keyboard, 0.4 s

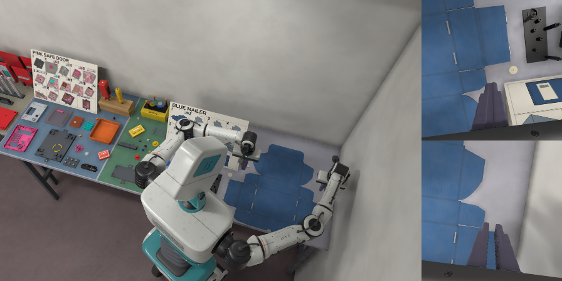R 585 1583 734, 3 99 13, 96 1 -29, 12. L 197 1583 853, 0 100 0, -96 0 29, 0. Base. Camera 1696, 2 84 54, 100 -2 0

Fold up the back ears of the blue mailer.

R> x11
